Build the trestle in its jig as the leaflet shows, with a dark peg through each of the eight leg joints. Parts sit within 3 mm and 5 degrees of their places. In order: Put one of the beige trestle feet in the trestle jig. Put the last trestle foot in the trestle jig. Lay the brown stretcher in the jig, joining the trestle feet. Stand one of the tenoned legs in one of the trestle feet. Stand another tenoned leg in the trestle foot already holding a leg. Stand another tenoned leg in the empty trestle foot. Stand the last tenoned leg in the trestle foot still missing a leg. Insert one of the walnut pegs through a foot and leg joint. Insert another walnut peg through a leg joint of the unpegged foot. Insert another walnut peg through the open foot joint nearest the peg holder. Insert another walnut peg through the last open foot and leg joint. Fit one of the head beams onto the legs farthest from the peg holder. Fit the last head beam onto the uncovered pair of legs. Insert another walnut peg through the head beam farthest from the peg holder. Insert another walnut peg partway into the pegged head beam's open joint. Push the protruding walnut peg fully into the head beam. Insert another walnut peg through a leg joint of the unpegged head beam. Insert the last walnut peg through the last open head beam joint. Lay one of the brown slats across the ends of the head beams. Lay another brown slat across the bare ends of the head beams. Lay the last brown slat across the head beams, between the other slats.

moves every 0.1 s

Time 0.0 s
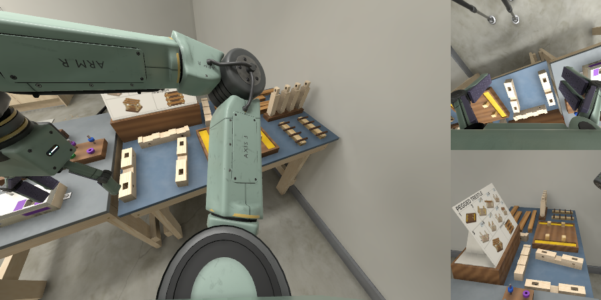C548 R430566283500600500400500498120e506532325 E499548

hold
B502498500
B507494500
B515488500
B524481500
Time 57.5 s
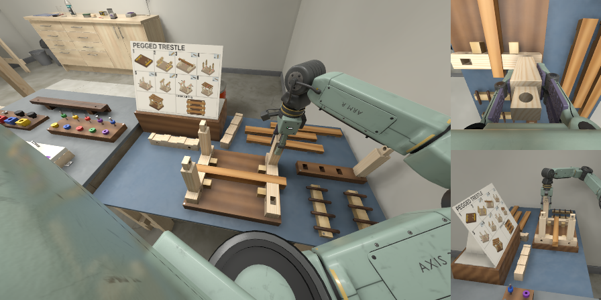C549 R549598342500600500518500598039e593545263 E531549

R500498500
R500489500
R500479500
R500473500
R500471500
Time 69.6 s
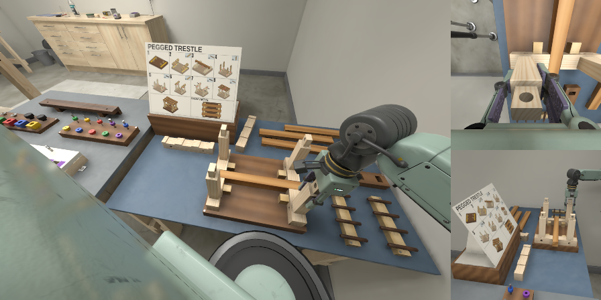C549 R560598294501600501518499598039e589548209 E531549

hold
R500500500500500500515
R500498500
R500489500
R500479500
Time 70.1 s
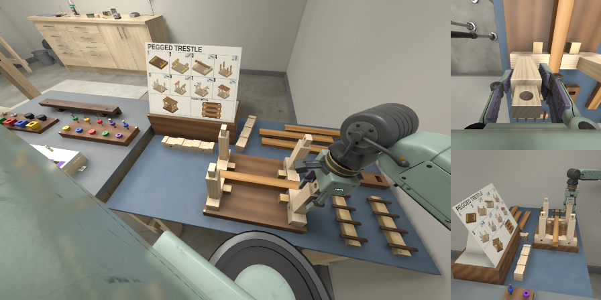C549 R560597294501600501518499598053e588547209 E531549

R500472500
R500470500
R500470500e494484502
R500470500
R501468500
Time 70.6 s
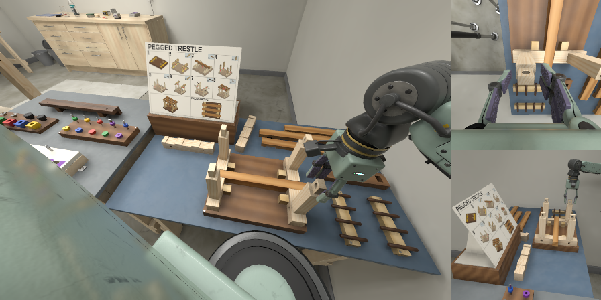C549 R560581294501600501518499598054e586540209 E531549

R503469499
R512475496499500499500
R523487492499500497480
R539504487499500495500
R550521483499500493500e492511474
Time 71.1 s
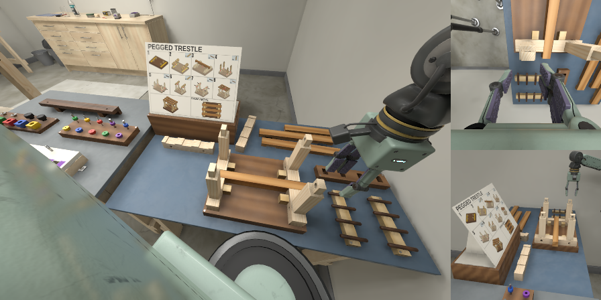C549 R569572291504600500517499598049e585540207 E531549

R556534481498501493500e488509469
R555539480498500493500e490513473
R554542481499500493500
R552543482499500492500
R551545482499500492500
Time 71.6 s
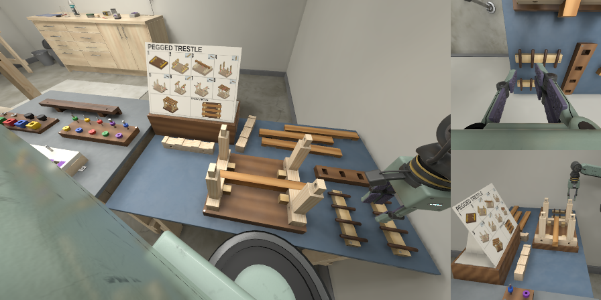C549 R597592281515599497518500598034e581549194 E531549

R550545483499500493500
R550546483499500493500
R548545484499500493500
R543540485499500493500
R537535487499500494500
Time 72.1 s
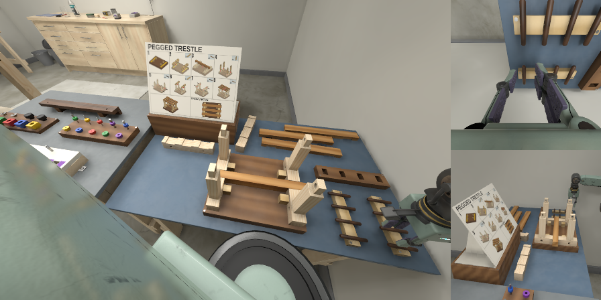C549 R622614273526596495518500598034e581562189 E531549

R528526491499500495500
R518517494
R509509497
hold
hold
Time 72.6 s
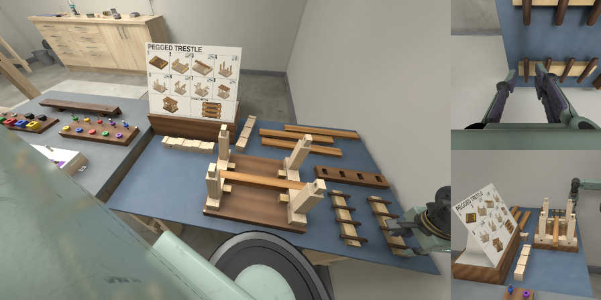C549 R630622269530595494518500598034e581565188 E531549

hold
R500513501500500499490
R500525501
R500526501
R500518501500499500469
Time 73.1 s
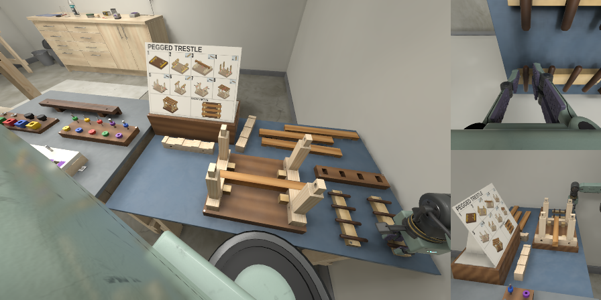C549 R631630270531595494518500598023e581569188 E531549

R500510501
hold
hold
hold
hold
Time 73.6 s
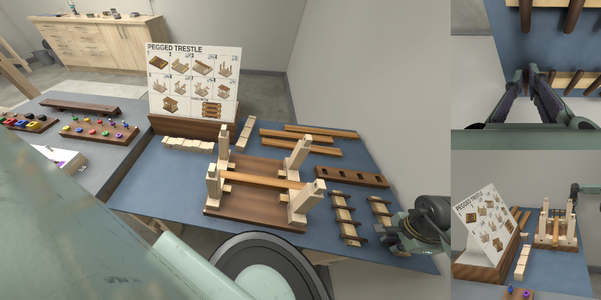C549 R631632270531595494518500598011e581570188 E531549

R500497500
R499485500
R498470502
R492455511e503480507
R484447522
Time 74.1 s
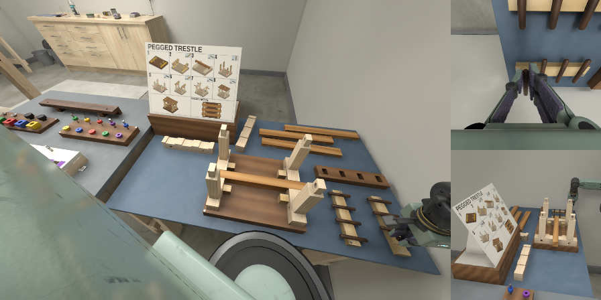C549 R628618273531595495518500598011e581564189 E531549

R476451535
R469458543
R465468548
R461474551
R456481548
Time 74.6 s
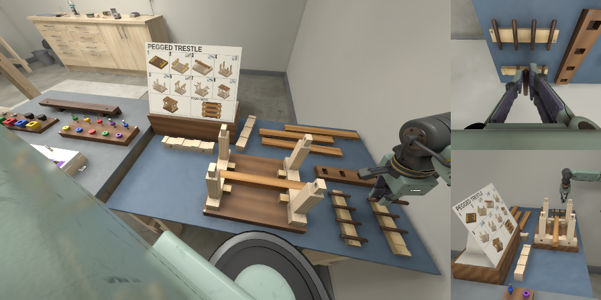C549 R611599296531595494518500598011e589551207 E531549

R450485544
R444488536
R439491529
R436493522e504487537
R435495516
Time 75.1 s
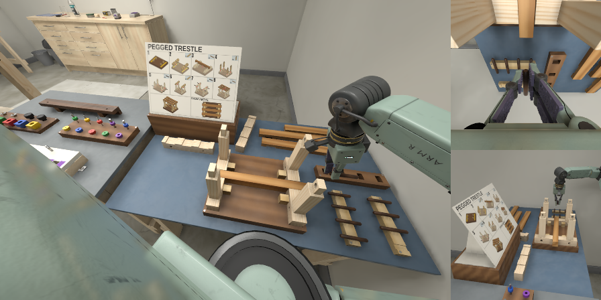C549 R580594312531595494518500598011e593542229 E531549

R432497513
R431499512
R433500512
R432500513e492491556
R432501513e489498563
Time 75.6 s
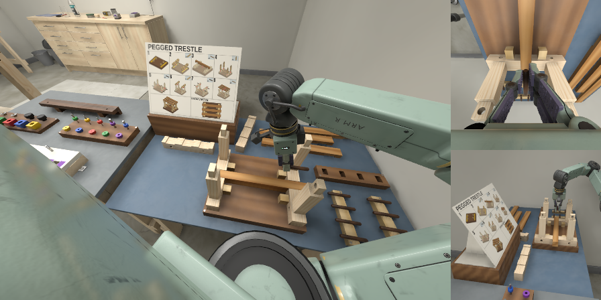C549 R545593318531595494518500598011e589533254 E531549

R433502513e482494563
R432502513e477499568
R431501513e470501569
R431502513e464503567
R431502513e458506565
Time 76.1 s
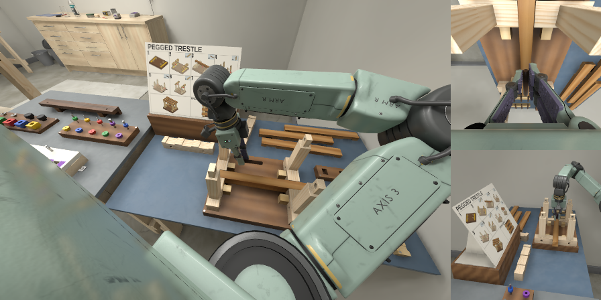C549 R510594325531595494518500598011e576532289 E531549

R431503512e452505558
R433505512e447499548
R435507513e444498541
R437510514501500501500
R446512517
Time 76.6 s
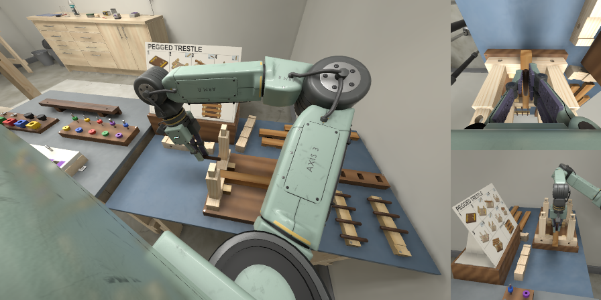C549 R476597331531595494518500598011e548533314 E531549

R459512520
R476514527
R491517532
R506524536
R516531535
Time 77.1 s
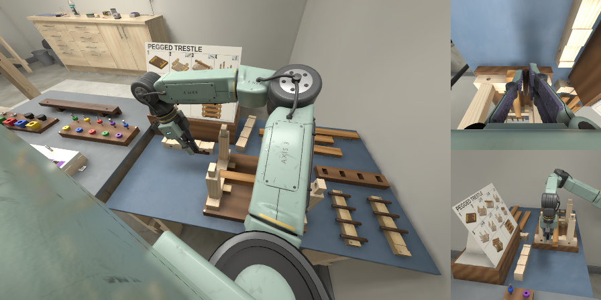C549 R469606346531595494518500598011e536539322 E531549

R519538529
R516541521
R510534511
R506524505
R502512502
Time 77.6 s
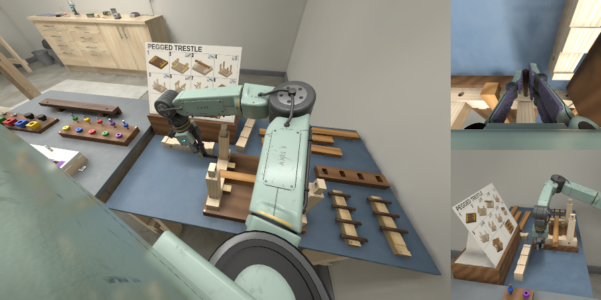C549 R474623353531595495518500598011e539548325 E531549

hold
R500501500
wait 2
R501500500
R502500500
R503500499
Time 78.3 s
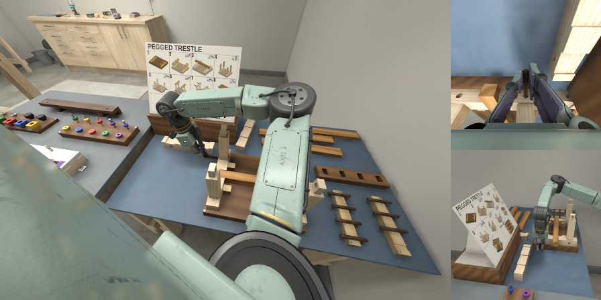C549 R475623353530595495518500598011e539549325 E531549

R505500499
R506500499
R506500499
R506500499
R506500499
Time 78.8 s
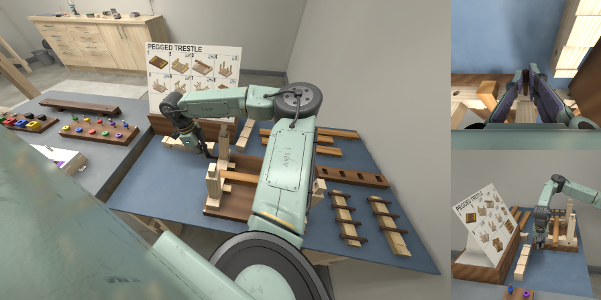C549 R478623352530595495518500598011e542548324 E531549

R506500499
R506499499
R506499499
R506500499
R506500499
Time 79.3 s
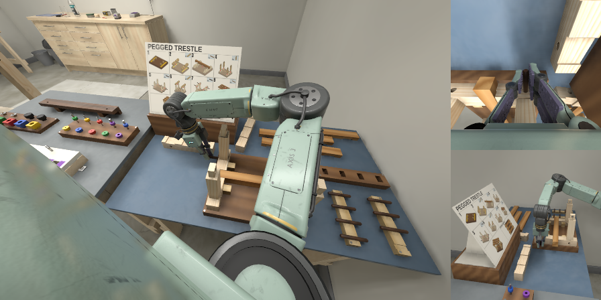C549 R481623352530595495518500598011e545548323 E531549

R506500499
R505500498
R506500499
R506500499
R506500499
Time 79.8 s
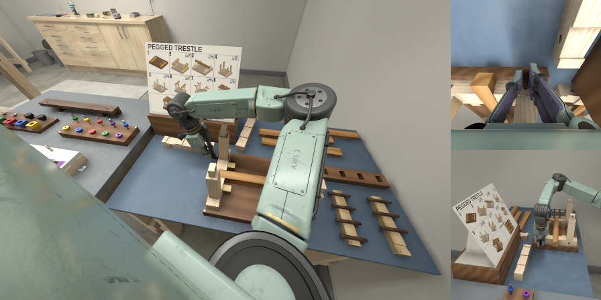C549 R484623351530595495518500598011e547547321 E531549

R506500499
R506500499
R506500499
R505500499
hold
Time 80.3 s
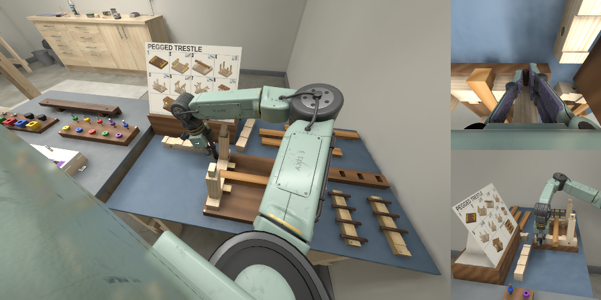C549 R487623351530595495518500598011e550547320 E531549

hold
hold
R500500500500500500510
R500500500500500500509
hold
hold
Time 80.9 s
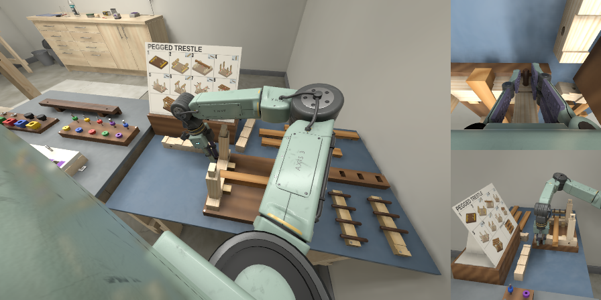C549 R487623351530595495518500598020e550547320 E531549

R495500501
R485500503
R476500504
R475501503
R481502498
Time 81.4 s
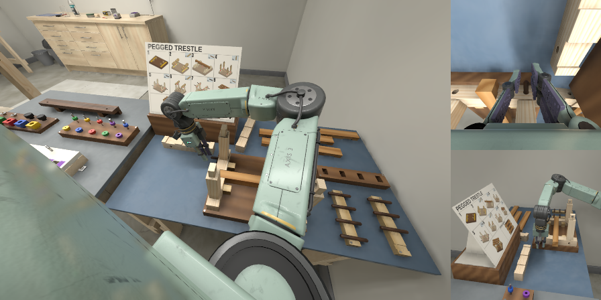C549 R478624352531595495518500598020e543548323 E531549

R491503491
R501503488
R510501491
R514500495
R513499497
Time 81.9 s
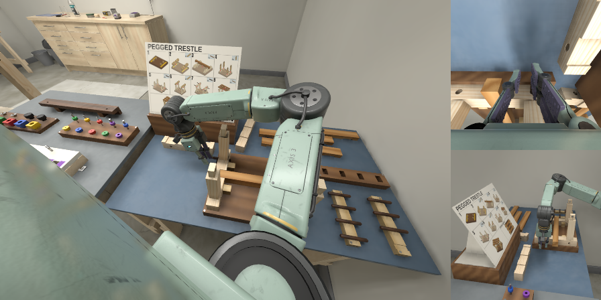C549 R480624348530595495518500598020e545548322 E531549

R509499498
hold
hold
hold
R499486500
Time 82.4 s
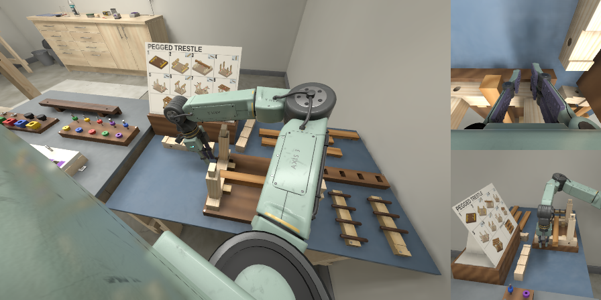C549 R482624347530595495518500598020e547547321 E531549

R496470498
R485458491
R473456484500500500514
R469464479
R473475476
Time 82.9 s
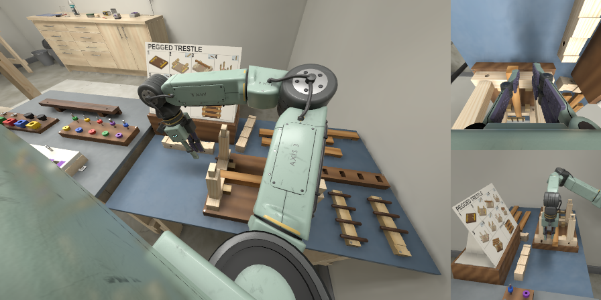C549 R472604341530595495518499598028e541538320 E531549

R487485476
R503488477
R528489480
R547488483
R561488485
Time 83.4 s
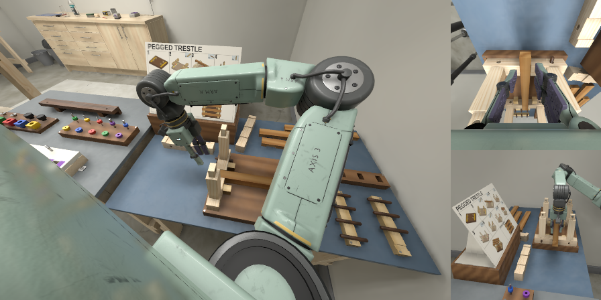C549 R482598330530595495518499598034e549533314 E531549

R565489487
R569492488
R568494488
R569496488
R570497488
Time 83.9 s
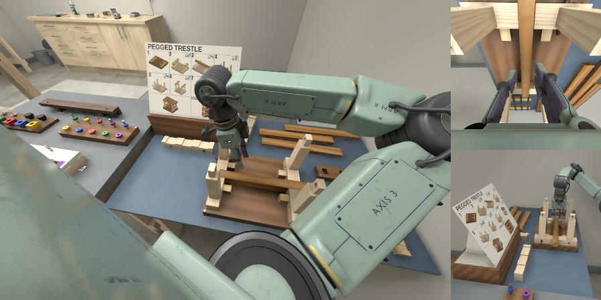C549 R517594323530595495518499598034e577535289 E531549

R570498488
R569499488e532511436
R570500487e524506432
R569501488e517505434
R569502488e508499435
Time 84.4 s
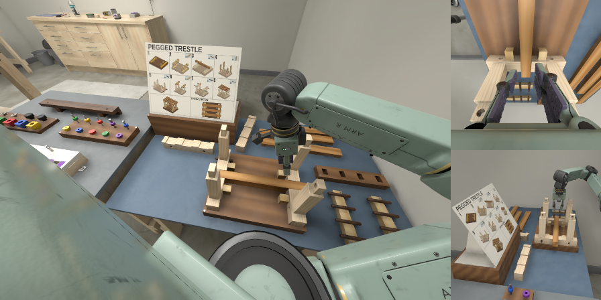C549 R552594317530595495518500598034e593542256 E531549

R570502488e504502439
R568503488
R570505488
R569506486e495502456
R568507483e492498459
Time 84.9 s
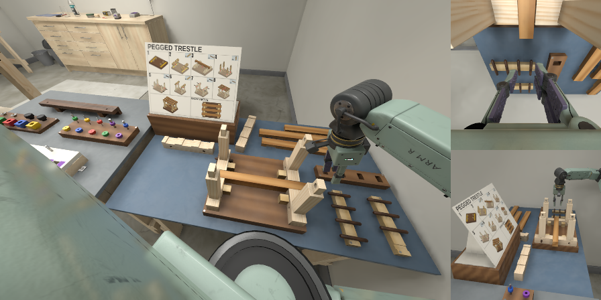C549 R587596310530595494518500598034e594545229 E531549

R565508478
R565512474
R561515468
R555518464
R552524461
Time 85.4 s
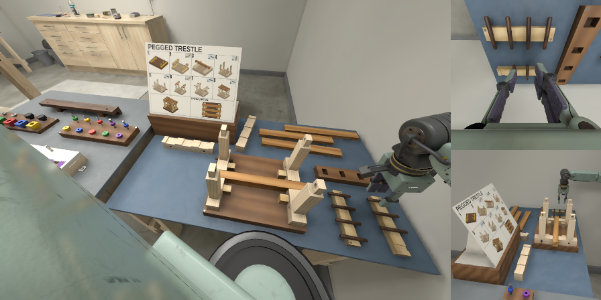C549 R618603294530595495518500598034e590552210 E531549

R546530463
R537536469
R526538478
R515533488
R506524495
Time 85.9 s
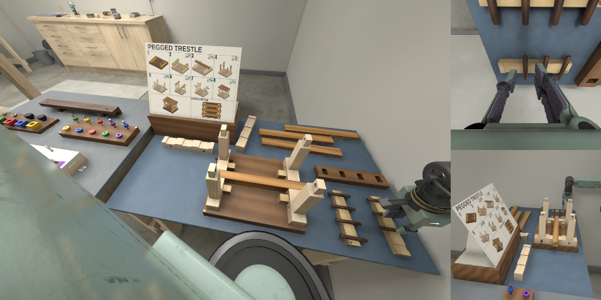C549 R633620282530595495518500598034e587562199 E531549

R501512499
hold
hold
hold
R500513500500500500490
R500524500
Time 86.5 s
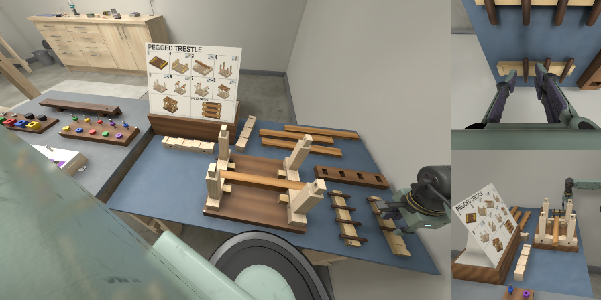C549 R633624282531595495518500598033e588564199 E531549

R500527500e502516501
R500518501500500500473e501513499
R500510500
hold
hold
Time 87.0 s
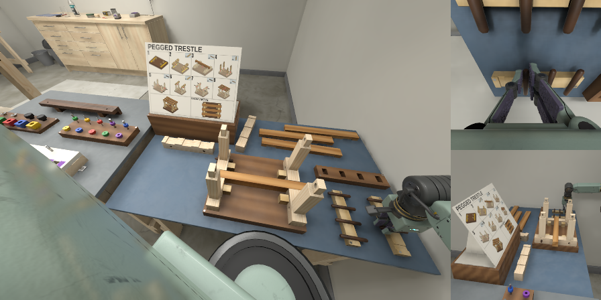C549 R633632282530595495518500598011e588569199 E531549

hold
hold
R500499500
R499489501500502500500
R498478503500506500500
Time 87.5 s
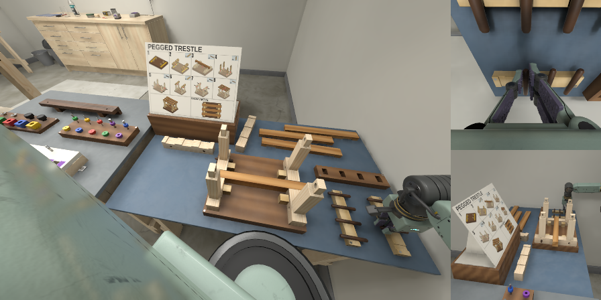C549 R633630282530595494519500598011e588568199 E531549

R494474508500515500500
R490477512500524500500
R487480516500530500500
R485484518500533500500
R485488518500534500500e509478534
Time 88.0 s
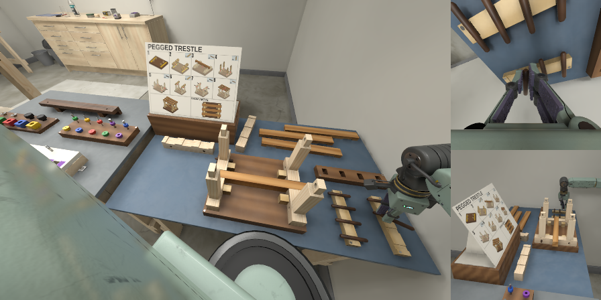C549 R627619289525595483557499582011e593561211 E531549

R485489518499535500500e507475535
R485490517500534500500e503471534
R485492518500534500500e502479530
R485493518500534500500
R484494519501534500500
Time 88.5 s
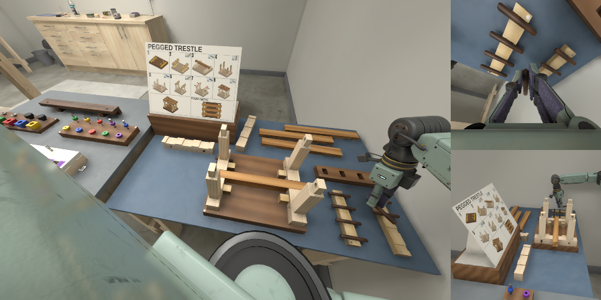C549 R619614298511595471594500533011e595549228 E531549

R485495518501534500500
R485495518500534500500
R485495518500534501500
R485496519500534500500
R485496518500534500500
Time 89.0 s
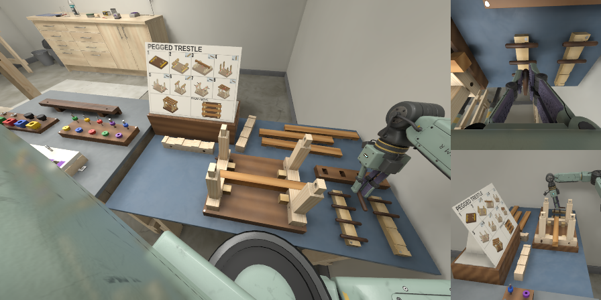C549 R611611308491595470596500473011e596549238 E531549

R485497519500534500500
R485498519501534500500
R484498519500535500500
R485499519500535500500
R485501519500535500500
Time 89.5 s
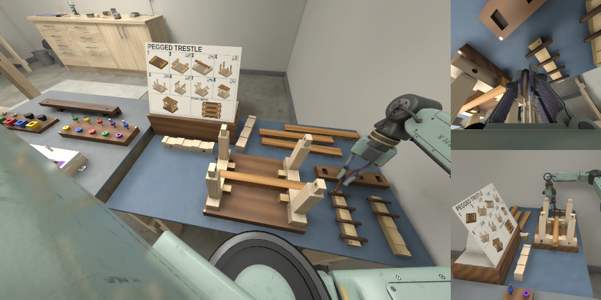C549 R603610317476595480563500422011e596549242 E531549

R485503519501535500500e501503496
R485504519501535500500e502506495
R486507519500534500500
R486512519500533501500
R488518516500529500500
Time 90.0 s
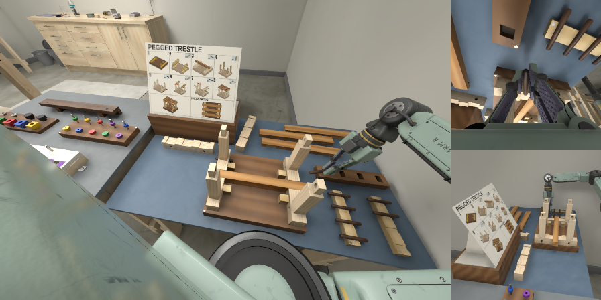C549 R596614327469595498507500400011e597550240 E531549

R490522513500524500500
R493522508501515500500
R497519504501507500500
R500511501
R500504501500501500500
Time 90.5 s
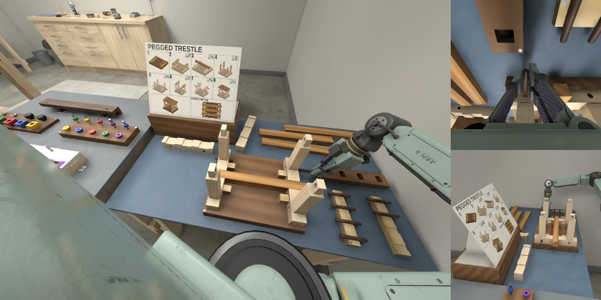C549 R593623331470595506482500402011e597553239 E531549

hold
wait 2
R499500500
R498501500
R496501500
R495500501
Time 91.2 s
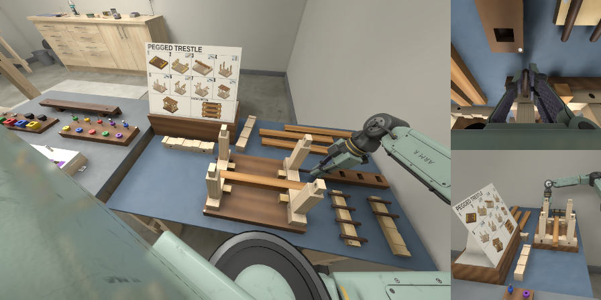C549 R592624331470595506482500402011e597553239 E531549

R494499501
R494500501
R494500501
R495500501
R494500501
